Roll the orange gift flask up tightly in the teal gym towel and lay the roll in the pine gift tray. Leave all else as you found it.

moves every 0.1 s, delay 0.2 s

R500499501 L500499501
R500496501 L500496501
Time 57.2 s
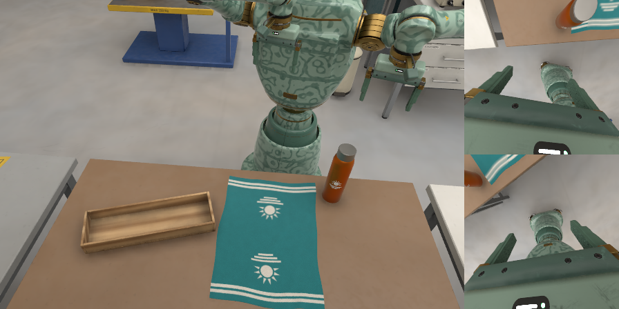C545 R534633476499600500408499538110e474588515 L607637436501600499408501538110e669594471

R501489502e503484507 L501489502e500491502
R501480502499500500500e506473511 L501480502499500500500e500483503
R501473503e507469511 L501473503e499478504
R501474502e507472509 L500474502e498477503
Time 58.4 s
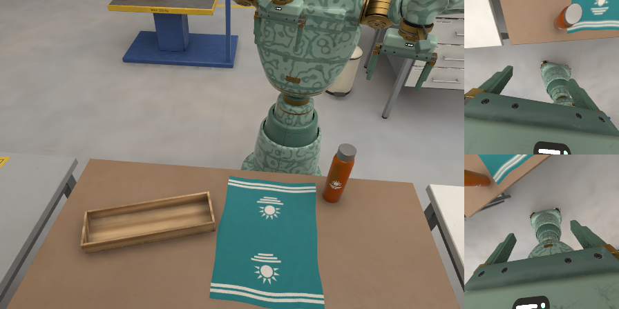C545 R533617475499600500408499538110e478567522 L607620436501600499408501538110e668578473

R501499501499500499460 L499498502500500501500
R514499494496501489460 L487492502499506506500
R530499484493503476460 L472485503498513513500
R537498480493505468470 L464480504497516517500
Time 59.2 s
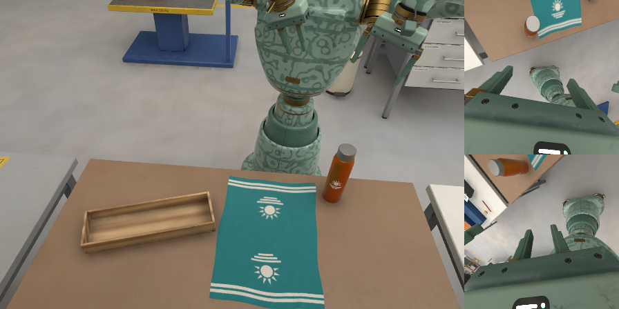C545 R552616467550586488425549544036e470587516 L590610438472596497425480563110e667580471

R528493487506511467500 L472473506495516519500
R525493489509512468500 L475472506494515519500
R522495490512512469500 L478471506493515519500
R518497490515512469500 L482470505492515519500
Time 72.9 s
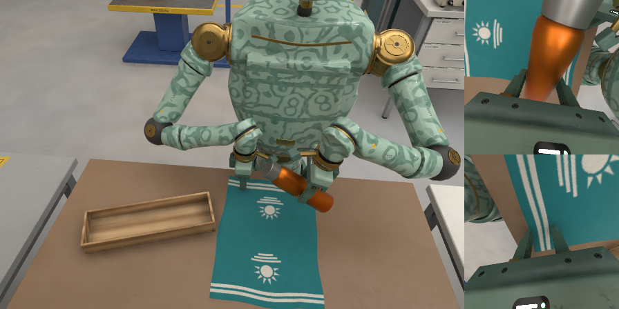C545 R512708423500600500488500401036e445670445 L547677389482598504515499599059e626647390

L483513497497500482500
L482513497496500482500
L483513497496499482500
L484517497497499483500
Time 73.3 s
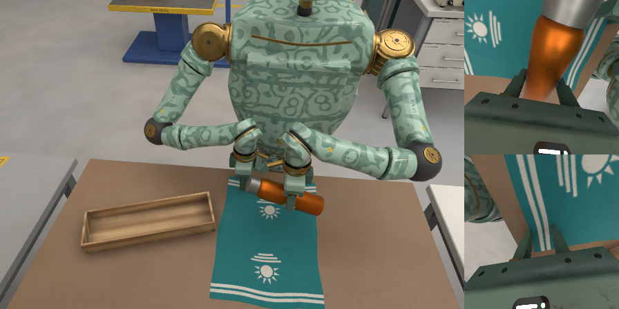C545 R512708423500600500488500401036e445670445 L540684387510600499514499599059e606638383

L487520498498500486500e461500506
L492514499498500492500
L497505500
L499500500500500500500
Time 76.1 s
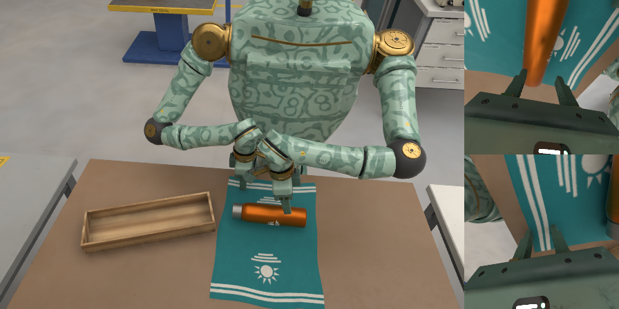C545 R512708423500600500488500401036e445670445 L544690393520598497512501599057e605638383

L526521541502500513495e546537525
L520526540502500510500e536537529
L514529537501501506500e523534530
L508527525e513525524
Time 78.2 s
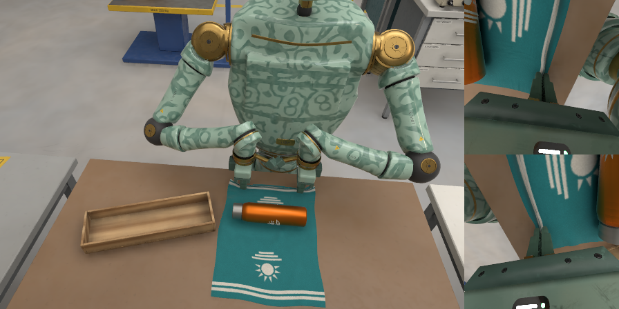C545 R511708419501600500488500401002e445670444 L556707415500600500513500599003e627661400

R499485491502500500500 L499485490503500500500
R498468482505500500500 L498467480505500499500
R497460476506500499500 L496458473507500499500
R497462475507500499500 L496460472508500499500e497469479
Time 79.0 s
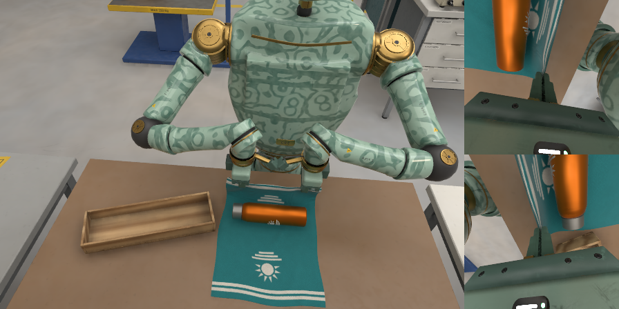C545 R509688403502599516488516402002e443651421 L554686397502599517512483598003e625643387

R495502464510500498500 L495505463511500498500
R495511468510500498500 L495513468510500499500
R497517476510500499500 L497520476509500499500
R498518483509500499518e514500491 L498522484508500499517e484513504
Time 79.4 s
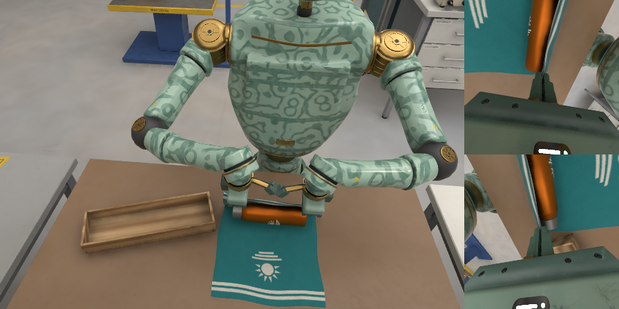C545 R507688386505594535489535407002e448646414 L552688379504594535512465593003e619641385

R499514489e509500494 L499517490504500499500
R498511491501500500506 L499512492501500500521
R499516489 L499516489
R498520485498500500500 L498520485498500500500
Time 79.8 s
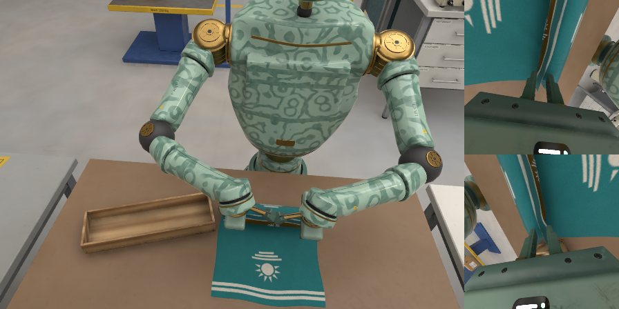C545 R506694381505591541489541410025e453646411 L552694375505591541512458590026e614645386

R498503484492500501500 L498502484492499500500
R498481488486501502500 L498480488485499502500
R503471499483503502500 L498470500483497504500
R508476510484505500500 L498475512485495504500
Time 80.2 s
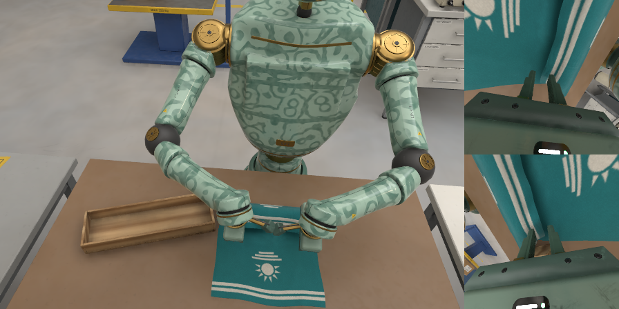C545 R506694375504595531488532406025e454647411 L551694368503595531512469594026e613645386

R512487515487509497500e487508514 L496486518488492506500e519505506
R516496517489511495500e491516517 L494496521491489507500e517513510
R518501519490512494500e494518517 L493500522493487508500
R518501519491513494500e495517517 L493500523493487508500
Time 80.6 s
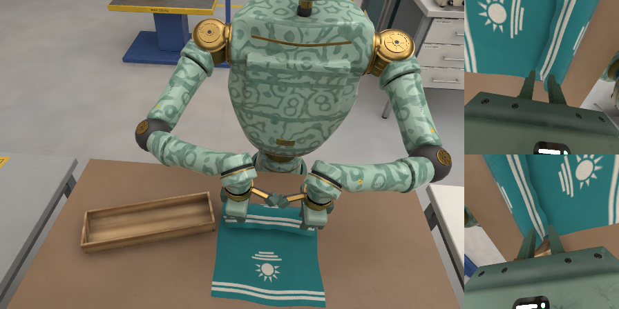C545 R511688380510599510477512403025e448650416 L549688375493599512502488599026e622646388

R517500518491513494500 L494500523492488508500
R516500516491511495500 L494499521493489508500
R511500510495507497500 L496499513496493505500
R504500504 L499500505
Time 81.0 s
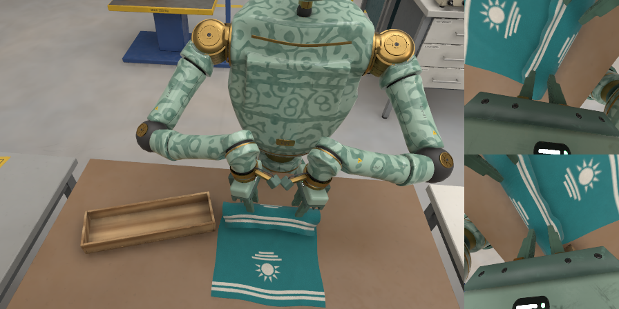C545 R519688389519598492459500409025e446656423 L546687385479598497483500598026e627651392

R501500501500500499500
L500500500500500500500
hold
hold
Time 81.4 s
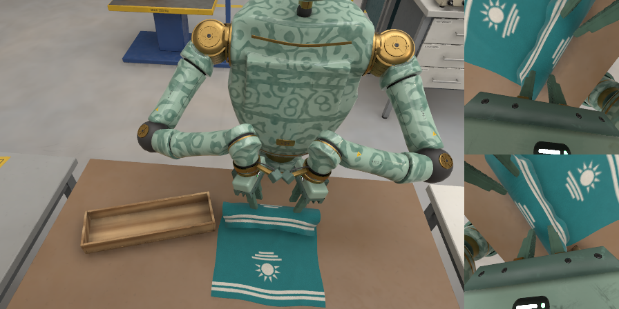C545 R519688389520597491458500409025e446657424 L545688386478598496482500598026e628652393

R500511502 L500501502
R500520502500500501500 L500502503
R498515491 L501501503
R497504477499500500500 L501501502
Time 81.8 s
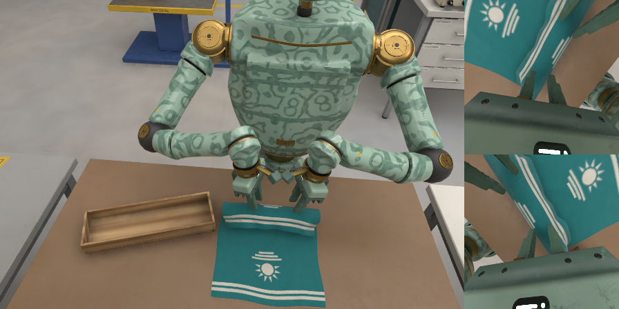C545 R519692389520598491458500409025e447660426 L545688386478598496482500598026e628652393

R495502464499502499500e510502494 L500508500500498501500
R494500455499504497500e512501491 L499514496500496503500
R493499452498505496500e513499489 L498512479499495504500
R493495455497506496500e511498490 L495507461499494505500
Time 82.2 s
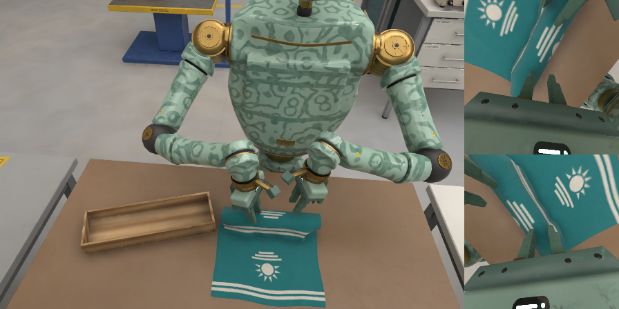C545 R518693373522597490455501411025e451660423 L546692385476597495478499598026e629655396

R496489481497507496500 L494502453499493505500
R500486510496507496500 L494502451498493504500
R503497524496507496500 L494502451498494504500
R502510521497507496500 L494502450498494505500e486502497
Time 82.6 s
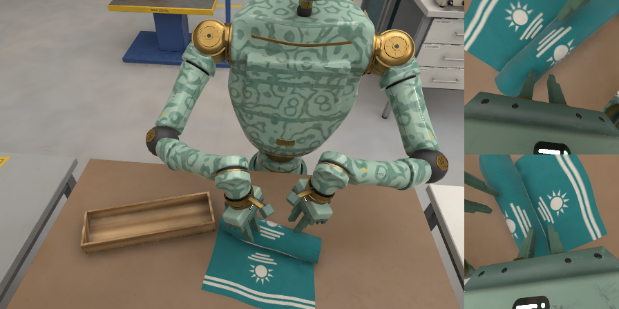C545 R516689367526595484448500415025e451659422 L543692368471595491470500595025e627656395

R499512494498506496500 L494499450498493505500
R495506466497506496500 L495495456498493505500
R493501453497507496500 L498488481497493505500
R493499451497507496500 L502486510497493505500
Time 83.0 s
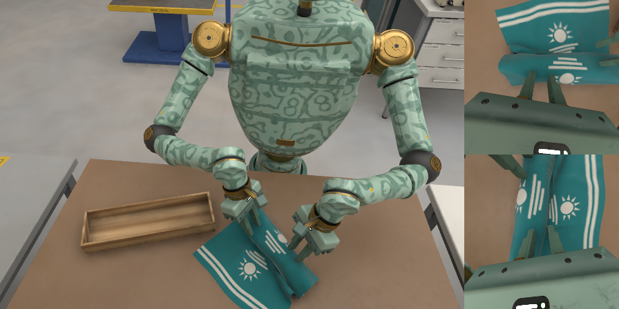C545 R516693365530593478440500420025e451663427 L541692347466593486461499592025e621655393

R493498452496507497500e518497484 L503496525497493504500
R493498452496507497500e519496484 L503509522498493504500
R493495450496507496500 L499512495498493504500
R494492455496507496500 L496507467498494504500
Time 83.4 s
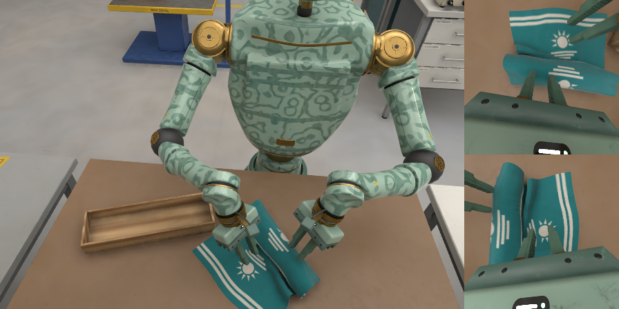C545 R513693345532590471432500427025e458661420 L542691354462590479452500588026e627658397

R497488480495506497500 L494502453497494504500
R500486507495506497500 L494501451497494504500
R501497521496506498500 L494499452497494504500
R502509518497505498500 L494498452497495503500
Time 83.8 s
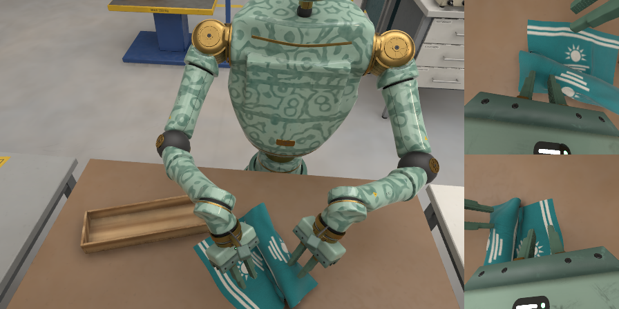C545 R512689336533587463425500433025e459660418 L540693337459587472444499583026e620658395

R500512493 L494497450498497502500
R495507467 L495492455
R495502459 L503481476499499500500
R496499465500501500500 L512471499
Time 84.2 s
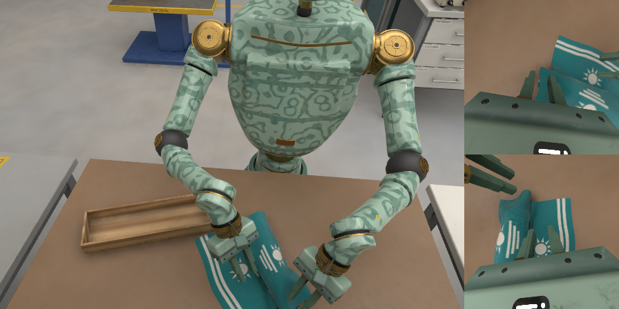C545 R512693333533585459423500437025e460662419 L538691316457585469440499580026e609651389

R497497474 L524472511
R497497481499499501500 L533478513
R498493490499495505500 L537483512
R499487498500490510507 L538484512
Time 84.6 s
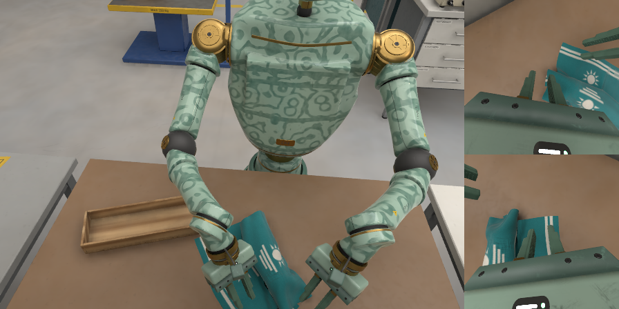C545 R510693321533585459423499437025e467655411 L547681318458585468439500580026e619649389

R503486502500488512500 L538483513
R506490504500488512519 L538483513
R508494505500488512500 L538484513
R510496505500487513513 L536484512
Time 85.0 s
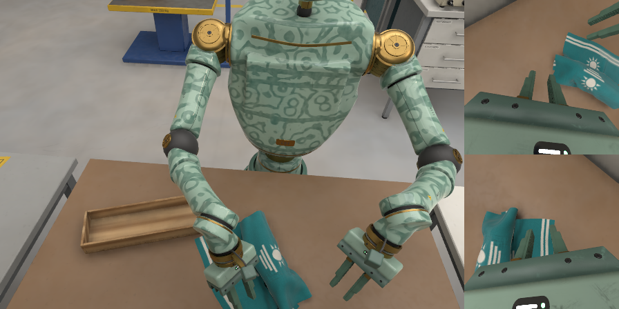C545 R511688321525590464435488425044e469650407 L563674324458584467439500580026e634648393

R511496505500487513500 L522490508
R511496505500488512512 L508496503
R510497505501488512500
R510497505501488512513
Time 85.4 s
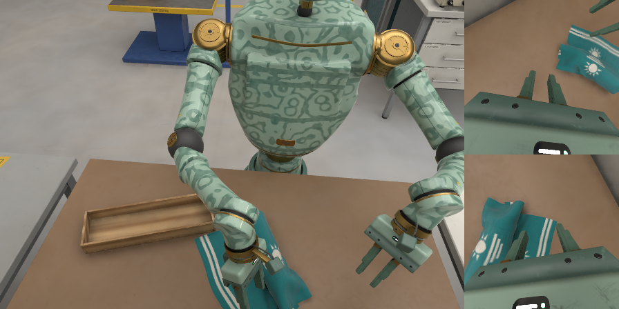C545 R515686323515593467453477415069e473647404 L573670327457585468440500580026e643646396

R511497506500488512500 L500500501
R511496505500488512512
R511496505500488512500
R510497505500489511500
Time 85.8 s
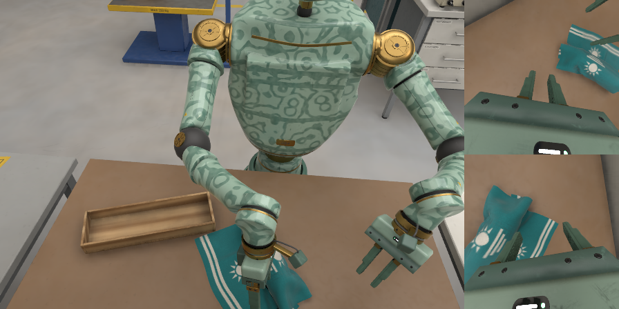C545 R520685325503595469474471408094e478644402 L573670327458585468440500580026e643646396

R506497503500493507500
R502498501500497503500
R500500501
hold
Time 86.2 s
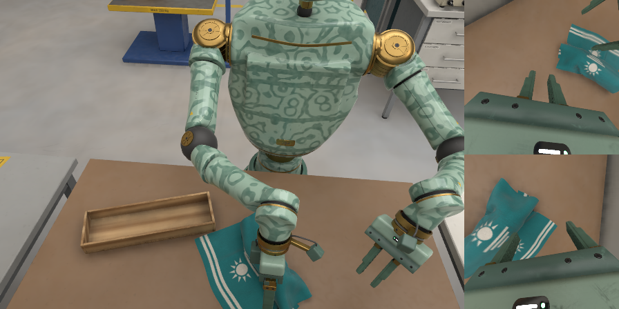C545 R522684326496595469488469406094e481643400 L573670327457585468440500580026e643646396

hold
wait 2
R502497512503496500497
R504495524506491501495
R504498526507488501500
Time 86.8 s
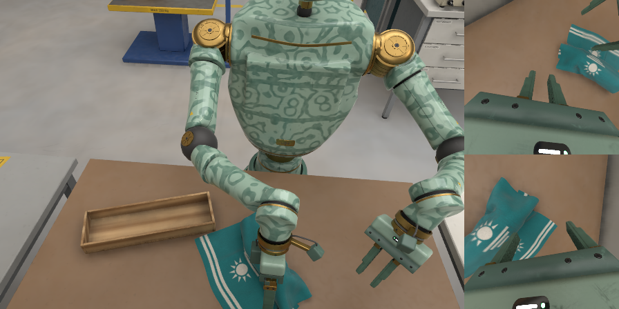C545 R523684328497596471490470405091e481643401 L573670327457585468440500580026e643646396

R503502522508487501497
R503504520510487501500
R503505520510487501497
R503504520509486500500
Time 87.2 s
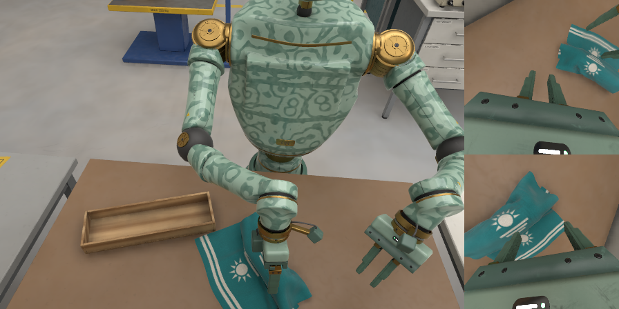C545 R524684338499598482509482402086e478645402 L573670327457585468440500580026e643646396

R503504520509486501497
R503504520509487501500
R503503518508488501500
R501502512505492500500
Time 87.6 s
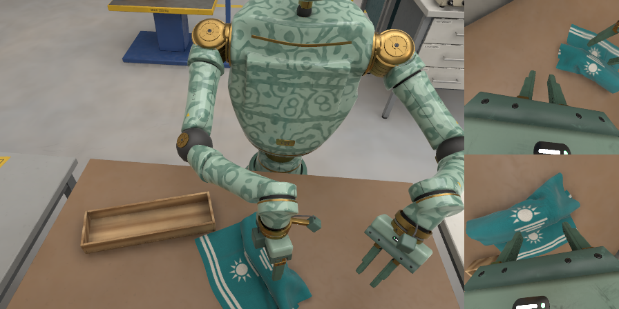C545 R525686346500600495528495404080e478646402 L573670327457585468440500580026e643646396

R500500505502497500500
R500500501501500500500
hold
hold
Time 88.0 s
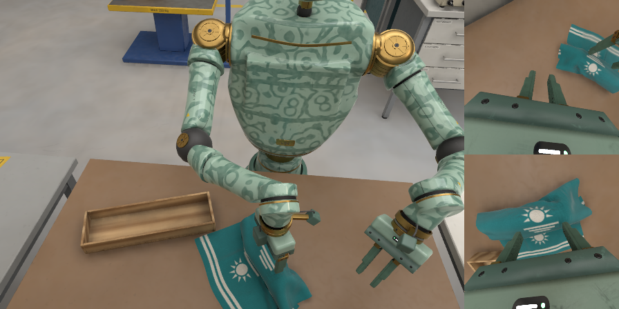C545 R526687349500600500535500406080e478646402 L573670327457585468440500580026e643646396

R500499501
R500501501
R498509500
R497516500500501500500
R497514500
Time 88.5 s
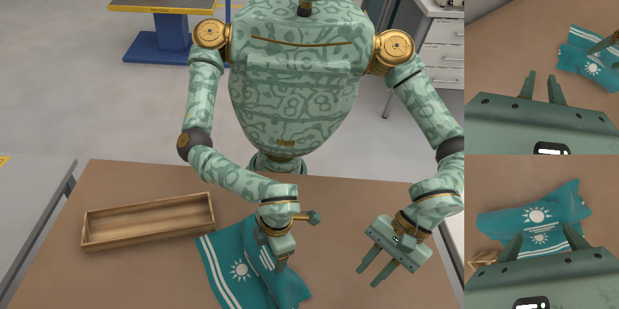C545 R526688349500600500535500406080e478647403 L573670327457585468440500580026e643646396

R499509500
hold
hold
hold
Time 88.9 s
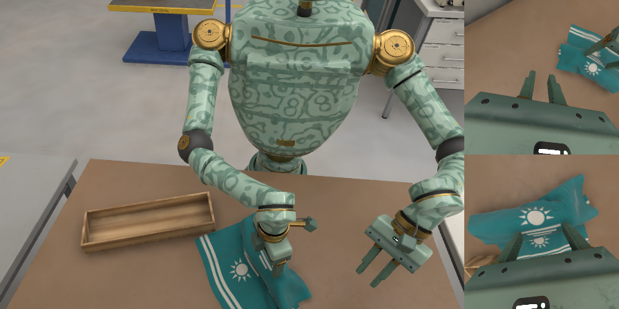C545 R525693349500600500534500406080e478649404 L573670327457585468440500580026e643646396

hold
R500501501
hold
R504501506500502500500
R508501512500504500500
R510501515501505500500
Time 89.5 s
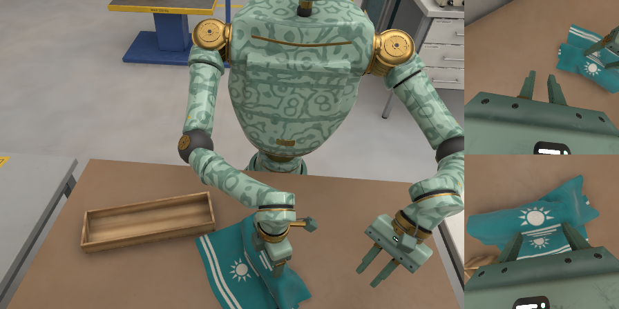C545 R525693349500600500534500406080e478649404 L573670327457585468440500580026e643646396

R510501515501505501500
R510501514500505501500
R510501515500504500500e502507504
R510501515501504500500
